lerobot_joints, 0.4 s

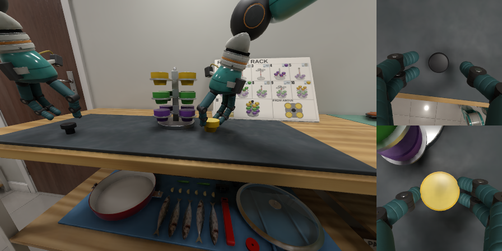R joints 130 62 -114 110 -90 45 -46, 546 -118 46, 31 18 -93, 50 -86 0, 45, tips 0 -32 146, 12 31 147, -12 31 147. L joints 118 85 -99 107 -91 58 -51, 567 294 72, 35 -6 -93, -18 -98 0, 54, tips 0 36 145, 12 -34 146, -12 -34 147. Torso joints 417. Camera 193 -10 142, 95 -10 -30, -11 -99 0
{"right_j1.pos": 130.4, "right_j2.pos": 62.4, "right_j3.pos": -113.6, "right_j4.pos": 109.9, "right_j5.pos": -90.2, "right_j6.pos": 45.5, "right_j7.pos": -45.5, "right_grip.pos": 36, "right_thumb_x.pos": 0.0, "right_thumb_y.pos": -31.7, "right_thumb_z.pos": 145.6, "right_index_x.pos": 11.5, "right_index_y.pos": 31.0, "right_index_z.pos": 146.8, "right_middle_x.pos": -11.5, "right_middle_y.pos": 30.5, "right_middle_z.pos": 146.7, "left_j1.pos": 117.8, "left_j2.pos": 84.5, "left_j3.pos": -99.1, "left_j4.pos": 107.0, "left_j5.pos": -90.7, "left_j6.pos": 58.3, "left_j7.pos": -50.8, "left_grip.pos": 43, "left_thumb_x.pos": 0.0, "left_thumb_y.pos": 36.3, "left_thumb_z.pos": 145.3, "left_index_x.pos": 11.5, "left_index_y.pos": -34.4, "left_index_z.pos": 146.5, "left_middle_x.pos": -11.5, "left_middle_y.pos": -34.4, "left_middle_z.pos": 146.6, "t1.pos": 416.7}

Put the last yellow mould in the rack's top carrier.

{"right_j1.pos": 132.1, "right_j2.pos": 63.2, "right_j3.pos": -112.2, "right_j4.pos": 109.3, "right_j5.pos": -86.9, "right_j6.pos": 48.0, "right_j7.pos": -48.6, "right_grip.pos": 23, "right_thumb_x.pos": 0.0, "right_thumb_y.pos": -21.4, "right_thumb_z.pos": 143.0, "right_index_x.pos": 11.5, "right_index_y.pos": 24.1, "right_index_z.pos": 145.1, "right_middle_x.pos": -11.5, "right_middle_y.pos": 24.3, "right_middle_z.pos": 145.0, "left_j1.pos": 117.8, "left_j2.pos": 84.5, "left_j3.pos": -99.1, "left_j4.pos": 107.1, "left_j5.pos": -90.7, "left_j6.pos": 58.3, "left_j7.pos": -50.8, "left_grip.pos": 43, "left_thumb_x.pos": 0.0, "left_thumb_y.pos": 37.0, "left_thumb_z.pos": 145.5, "left_index_x.pos": 11.5, "left_index_y.pos": -34.5, "left_index_z.pos": 146.5, "left_middle_x.pos": -11.5, "left_middle_y.pos": -34.6, "left_middle_z.pos": 146.5, "t1.pos": 416.8}
